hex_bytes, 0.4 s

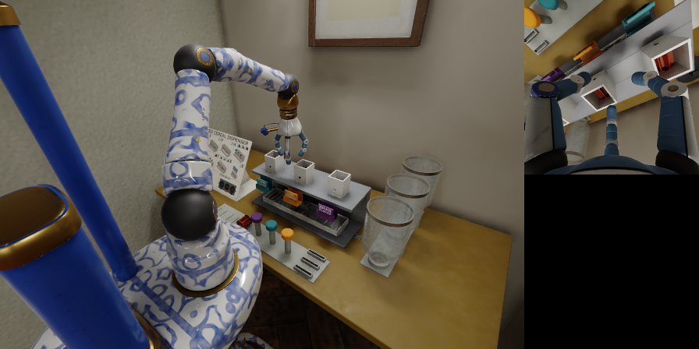R 67 448 858, 1 100 2, 22 -2 98, 67, tips 0 -42 146, 35 21 146, -36 21 147. Base. Camera 716, -4 52 85, 100 8 0

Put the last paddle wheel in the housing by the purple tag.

B7962C9CC8048037F286C800800800800800800800800800800800800
